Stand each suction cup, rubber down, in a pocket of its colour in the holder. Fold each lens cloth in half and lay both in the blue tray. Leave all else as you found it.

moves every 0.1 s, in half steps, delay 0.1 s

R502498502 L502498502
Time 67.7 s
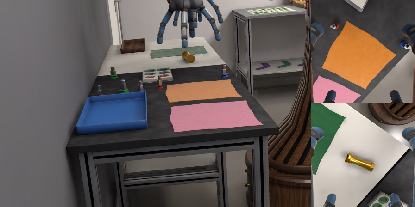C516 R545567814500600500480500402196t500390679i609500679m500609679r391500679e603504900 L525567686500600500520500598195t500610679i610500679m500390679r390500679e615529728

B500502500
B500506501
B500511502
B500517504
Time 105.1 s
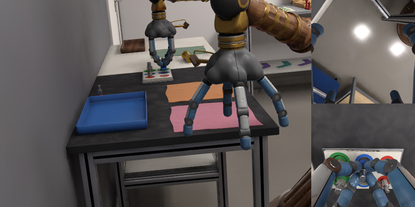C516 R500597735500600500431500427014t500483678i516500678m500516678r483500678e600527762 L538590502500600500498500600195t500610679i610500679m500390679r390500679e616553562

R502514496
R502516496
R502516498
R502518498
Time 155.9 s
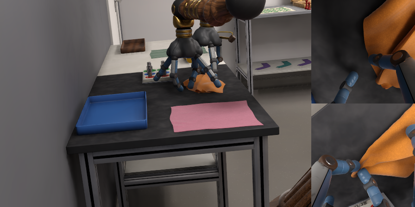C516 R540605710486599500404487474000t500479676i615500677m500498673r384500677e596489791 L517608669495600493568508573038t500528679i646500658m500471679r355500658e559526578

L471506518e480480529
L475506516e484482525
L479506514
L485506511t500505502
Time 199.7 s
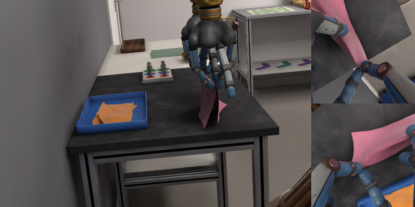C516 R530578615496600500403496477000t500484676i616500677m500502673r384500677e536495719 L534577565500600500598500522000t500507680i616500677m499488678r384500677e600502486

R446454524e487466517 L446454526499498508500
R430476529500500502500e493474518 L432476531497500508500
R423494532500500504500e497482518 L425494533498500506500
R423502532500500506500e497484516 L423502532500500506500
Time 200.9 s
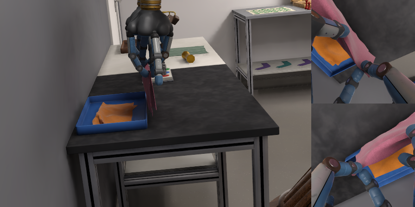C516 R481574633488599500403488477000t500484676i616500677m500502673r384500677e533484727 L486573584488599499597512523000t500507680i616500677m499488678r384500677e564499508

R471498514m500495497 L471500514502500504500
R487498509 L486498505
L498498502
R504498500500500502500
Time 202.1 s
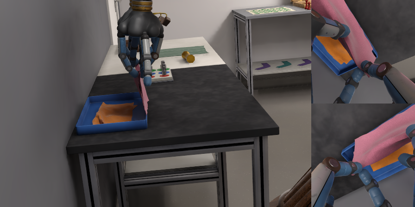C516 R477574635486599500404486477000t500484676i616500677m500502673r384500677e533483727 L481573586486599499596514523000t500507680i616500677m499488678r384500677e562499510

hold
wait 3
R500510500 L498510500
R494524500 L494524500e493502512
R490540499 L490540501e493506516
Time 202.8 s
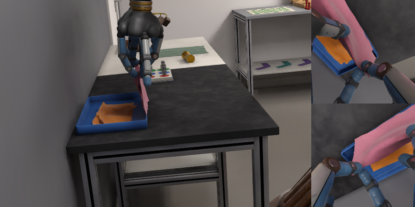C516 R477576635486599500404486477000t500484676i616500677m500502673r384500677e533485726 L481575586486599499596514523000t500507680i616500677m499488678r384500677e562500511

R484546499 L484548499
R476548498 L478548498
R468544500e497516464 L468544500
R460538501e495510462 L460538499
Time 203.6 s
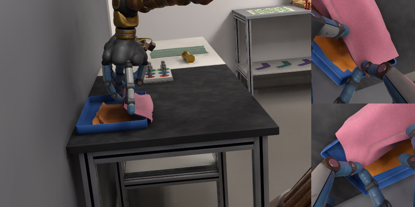C516 R461595634487599500404487477000t500484676i616500677m500502673r384500677e532491711 L465594585487599499596513523000t500507680i616500677m499488678r384500677e555503523

R454528499 L452528500e468494548
R454526501 L452526498e466490550
R454524501 L454522499
R464518499 L464516501
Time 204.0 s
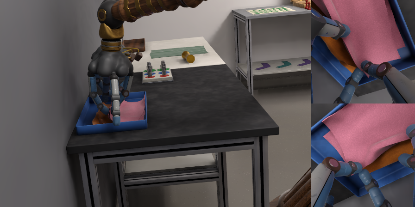C516 R450602634487599500404487477000t500484676i616500677m500502673r384500677e532493697 L454601585487599499596513524000t500507680i616500677m499488678r384500677e549502533

R476510500 L474510500
R488502501 L488502501
hold
L502496502
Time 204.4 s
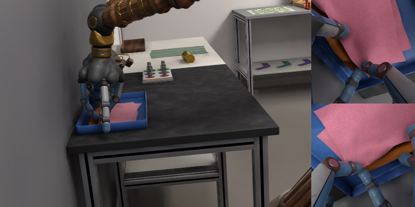C516 R444604633487599500404487477000t500484676i616500677m500502673r384500677e532493692 L449603585486599499596513524000t500507680i616500677m499488678r384500677e547502537

R504496502500498502500
hold
hold
hold
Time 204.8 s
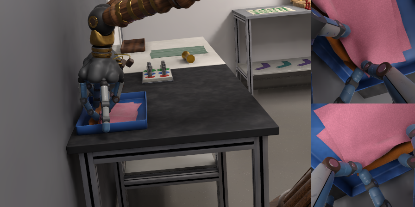C516 R444604634486599499404486476000t500484676i616500677m500502673r384500677e532493692 L449603585486599499596514524000t500507680i616500677m499488678r384500677e547502537

hold
R504496502 L504496500
R504494502
hold
L502498500
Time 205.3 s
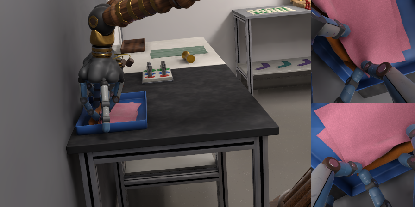C516 R445604634486599499404486476000t500484676i616500677m500502673r384500677e532493692 L449603584486599499596514524000t500507680i616500677m499488678r384500677e547502537

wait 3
Ri503500499m500498498r498500499 Lt500490493i503500499m501513492r497500498
Rt500501501i514500492m500506502r486500493 Lt500499496i514500493m501505496r486500492
Rt500497503i524500486m500515505r478500487 Lt500509499i519500489m501495500r483500491
Rt500496503i521500486m500517506r480500488 Lt500512500i521500487m501491501r478500486
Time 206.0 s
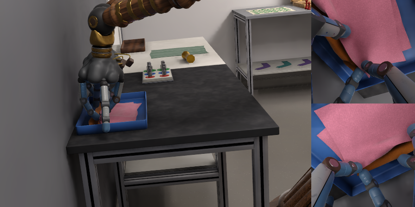C516 R445604634486599499404486476000t500485676i624500673m500504674r376500673e532493692 L449603584486599499596514524000t500509679i624500673m499489677r376500673e547502537

Ri516500488r484500489 Lt500512500i518500487m500489502r482500487
Rr489500491 Lt500506500i512500491m500494501r487500490
Ri505500496 Lt500501500m500498501
Ri505500496
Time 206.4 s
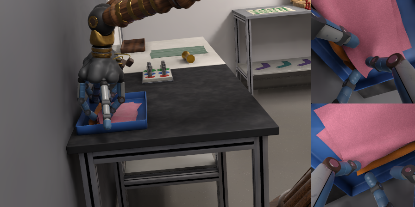C516 R445604634486599499404486476019t500481679i640500663m500519679r356500659e532493692 L449603584486599499596514524022t500521679i644500659m500480678r355500658e547502537

R504486502t500495500i505500496m500505500 L504486502t500506500m500494500
R504468502t500491500i504500496m500509500 L504468502t500508500m500492500
R508444503e486474521 L508444501t500507500
R518422501e485464541 L518422503e496472470
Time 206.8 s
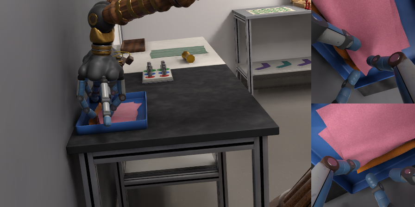C516 R445599633485599499404486476031t500474679i644500659m500525679r354500657e531490697 L449599584486599499596514524033t500527679i646500658m500474679r355500659e547500533

R542422503e490470555 L540424503m500498500e507478456
R570442503e499486564 L568444503e524496450
R588466504500500496500e508500561 L590466503e536510450
R598486503e512508551 L598484503500500496500e539518457
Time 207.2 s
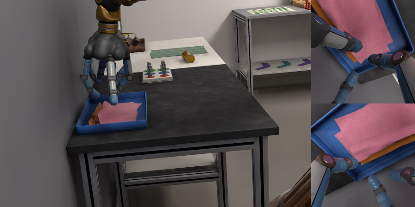C516 R456585634485599500404485476037t500472679i646500657m500528679r354500657e530486714 L460584585485599499596515524037t500528679i646500658m500472679r355500659e554498520

R600496503500500494500e515512543 L600496503501500492500e539520465
R600500503499500492500e515514537 L598498503501500492500e538520471
R600500503501500492500e516514533 L598498505499500492500e540518473
R600498503501500492500e516514529 L600500503499500492500e538518473
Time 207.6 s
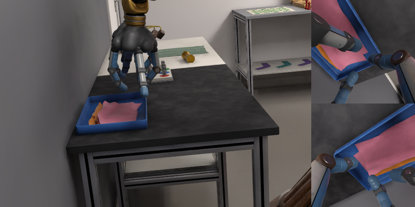C516 R477584634488599499404488476037t500472679i646500657m500528679r354500657e534488725 L481583585488599499596512524037t500528679i646500658m500471679r355500659e564503511

R600498503501500492500e516516527 L600498503501500492500e540518473
R600498503501500492500e516516525 L600498503501500492500e540516477
R600500503501500492500e516516521 L602498505499500492500e540514479
R600498503501500492500e517516519 L602498505499500492500e540514481
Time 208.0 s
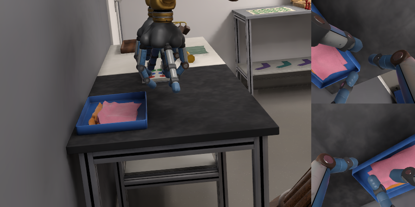C516 R499583635492600500403492476037t500472679i646500657m500528679r354500657e538491732 L503582586492600499597508524037t500528679i646500658m500471679r355500659e575506504

R600498503501500492500e517516517 L600500503501500492500e540514481
R600498503501500492500e515518515 L600500503501500492500e540514481
R600500503501500492500e515518513 L600498505499500492500e539512483
R598498503500500494500e515518511 L598498505499502492500e539510485
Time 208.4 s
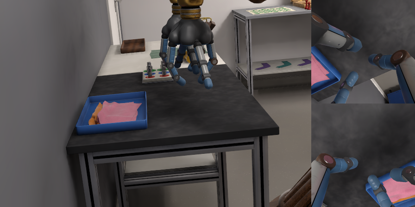C516 R521583636496600500403496476037t500472679i646500657m500528679r354500657e542495737 L525582586496600500597504524037t500528679i646500658m500471679r355500659e586509498

R586498502500500494500e514516507 L586498504e533508486
R566500503 L568498503500500494500e525506490
R542500501 L542500501
L518500501
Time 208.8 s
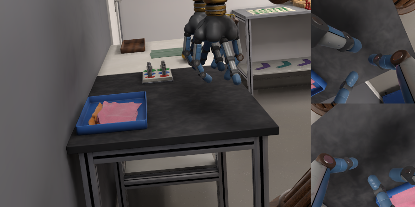C516 R538583636499600500403499476037t500472679i646500657m500528679r354500657e545498739 L542581587499600500597501524037t500528679i646500658m500471679r355500659e593510495

R504500502
hold
hold
hold
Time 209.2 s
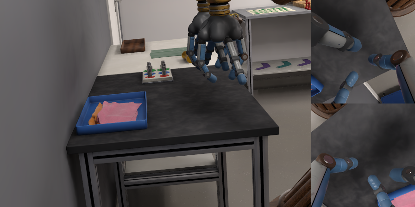C516 R538583636499600500403499476037t500472679i646500657m500528679r354500657e545498739 L543582587500600500597500524037t500528679i646500658m500471679r355500659e593511495

hold
R502500500
hold
hold
hold
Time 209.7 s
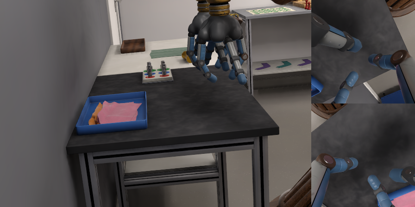C516 R538583636499600500403499476037t500472679i646500657m500528679r354500657e545498739 L543582587500600500597500523037t500528679i646500658m500471679r355500659e593511495

Rt500494500m500505500 L503498482
R502498504m500506500 L507496458
R503498518t500495500 L511494431
R499500536m500503500 L513492411
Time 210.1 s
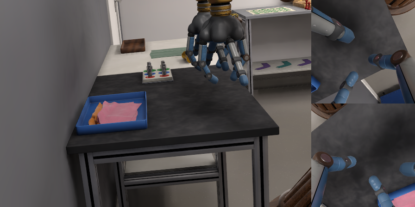C516 R538583637499600500403499476048t500466679i646500657m500533679r354500657e545497740 L544581578500600500597500523037t500528679i646500658m500471679r355500659e599507490

R482502551 L513492403e562452444
R460504555 L513494407e558452452
R431508535 L509494426e547464467
R413510508 L506496450e530476480
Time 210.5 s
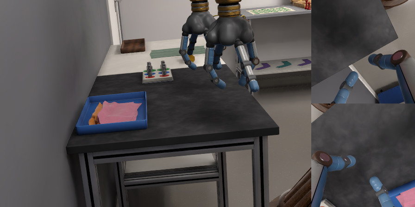C516 R530584647499600500403499476050t500465679i646500657m500535679r354500657e548494748 L546580558500600500597500523037t500528679i646500658m500471679r355500659e613497479

R406510491500500498500 L502498474
R405510487e471488460
R407510487500500500500e469486456
R409510487500500500500e472492450
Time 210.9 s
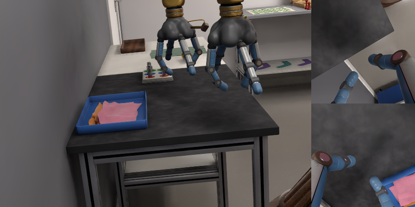C516 R508587644502600500403502476050t500465679i646500657m500535679r354500657e541491739 L546580554500600500597500523037t500528679i646500658m500471679r355500659e615495477

R411514483500502500500e474498442
R416520476500502500500e473500432 L504498502
R426530467500500500500
R441538462
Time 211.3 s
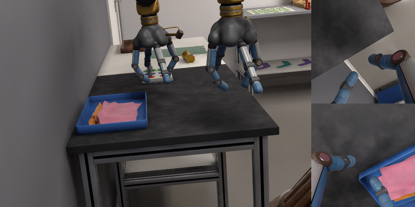C516 R489592638504600501403504477050t500465679i646500657m500535679r354500657e536492725 L546580554500600500597500523037t500528679i646500658m500471679r355500659e615495477

R466540475
R487536491
R500520500
R504504502
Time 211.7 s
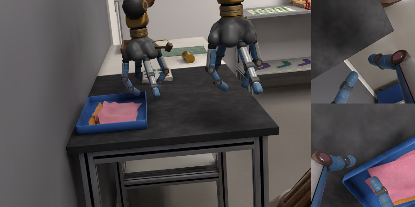C516 R484600635504600501403504477050t500465679i646500657m500535679r354500657e536495717 L546580554500600500597500523037t500528679i646500658m500471679r355500659e615495477

hold
hold
R502500500
hold
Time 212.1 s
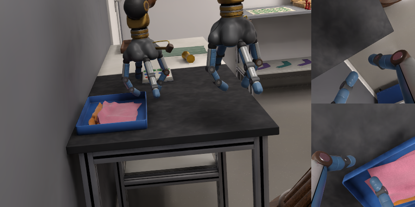C516 R484600635503600501403503477050t500465679i646500657m500535679r354500657e536495717 L546580554500600500597500523037t500528679i646500658m500471679r355500659e615495477

hold
L502500502
hold
R502500500
hold
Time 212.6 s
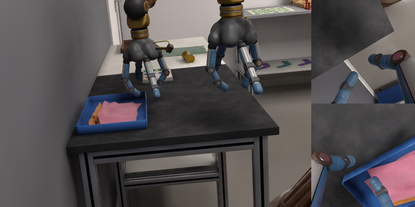C516 R484600635503600501403503477050t500465679i646500657m500535679r354500657e536495717 L546580554500600500597500523037t500528679i646500658m500471679r355500659e615496477

L502498502
R502502504
R504512506
R506522506
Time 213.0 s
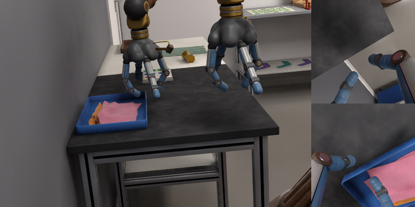C516 R484601635503600501403503477050t500465679i646500657m500535679r354500657e536496717 L546580554500600500597500523037t500528679i646500658m500471679r355500659e615496477

R506528506e501508488
R504528504
R500520502
R502512502
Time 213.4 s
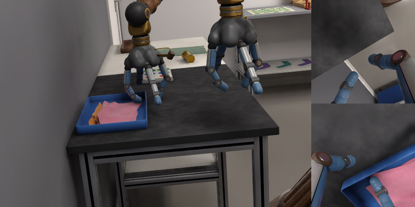C516 R484607635503600501403503477050t500465679i646500657m500535679r354500657e537498715 L546580554500600500597500523037t500528679i646500658m500471679r355500659e615496477

hold
hold
R502502506m500502501
R501502510
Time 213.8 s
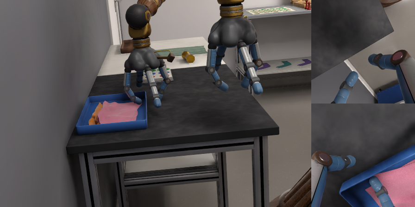C516 R484608635502600500403502477048t500465679i646500657m500533678r354500657e537498716 L546580554500600500597500523037t500528679i646500658m500471679r355500659e615496477

R499500514m500503501
R497500518m499504502
R494500522
R494500522
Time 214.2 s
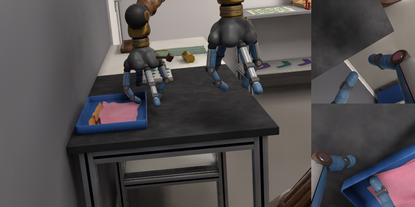C516 R483608638502600500403502477049t500465679i646500657m501533678r354500657e537498718 L546580554500600500597500523037t500528679i646500658m500471679r355500659e615496477

R495502520
R495502516m498504502
R499502510
R502502506
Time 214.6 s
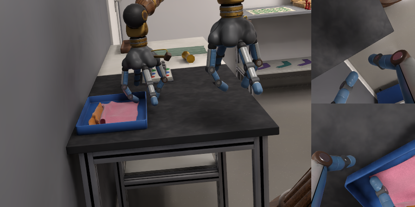C516 R481608641502600500403502477049t500465679i646500657m501534678r354500657e538498719 L546580554500600500597500523037t500528679i646500658m500471679r355500659e615496477

Rm498505502
hold
R504498504
R504484504
R504462504m498504502e490480505
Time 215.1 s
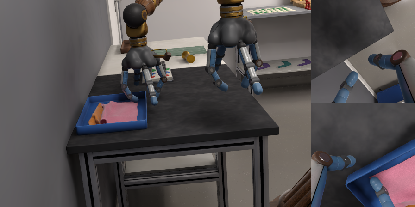C516 R481606642503600500403503477052t500465679i646500657m499537680r354500657e538498720 L546580554500600500597500523037t500528679i646500658m500471679r355500659e615496477

R506434502m500499500e487466517
R516416503m501497499e488464527
R544422505e497472538 L502498502
R572440505e507484543
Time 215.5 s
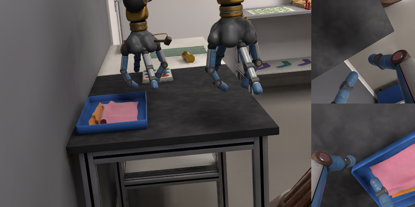C516 R486591642502600500403502477051t500465679i646500657m499536680r354500657e536490728 L546580554500600500597500523037t500528679i646500658m500471679r355500659e615496477

R590462507e513496543
R600478507e517504539
R604482508e519508536
R602482507e520508532
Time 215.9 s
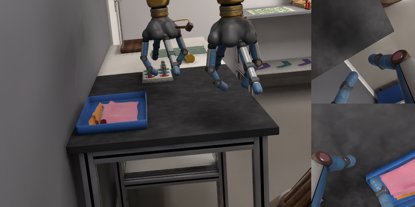C516 R506584643502600500403502477051t500465679i646500657m500536679r354500657e540490739 L546580554500600500597500523037t500528679i646500658m500471679r355500659e615496477

R600484507e518510527
R596486507e516510523
R576488506
R552490504
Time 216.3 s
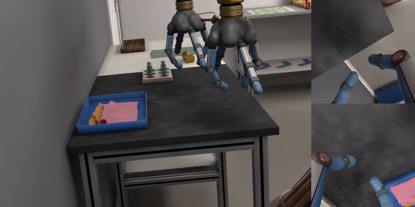C516 R526580644502600500403502477051t500465679i646500657m500535679r354500657e544492745 L546580554500600500597500523037t500528679i646500658m500471679r355500659e615496477

R526496502
hold
R502500502
hold
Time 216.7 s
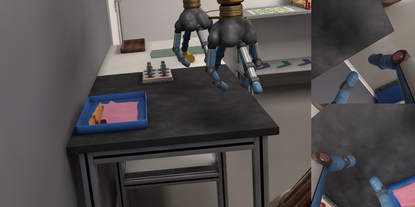C516 R529580644503600501403503477051t500465679i646500657m500535679r354500657e545492745 L546580554500600500597500523037t500528679i646500658m500471679r355500659e615496477

hold
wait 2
R504498504
hold
hold
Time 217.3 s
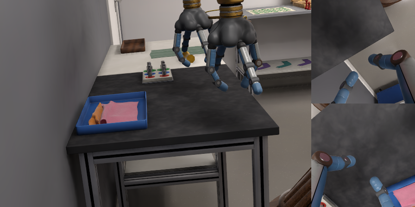C516 R529580645503600501403503477051t500465679i646500657m500535679r354500657e545492746 L546580554500600500597500523037t500528679i646500658m500471679r355500659e615496477

hold
hold
hold
hold
